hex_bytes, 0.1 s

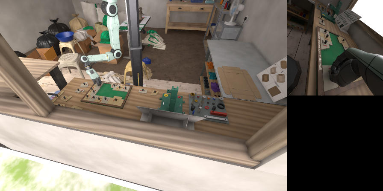R -491 852 1056, 1 100 1, 66 0 -75, 13, tips 19 40 148, 31 72 150, 8 72 150, -13 50 69. Base. Camera 886, -2 70 71, 100 2 0

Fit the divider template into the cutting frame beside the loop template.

8008007D9800800800DF17FE7E37FF80080C800800814801800800800800800800
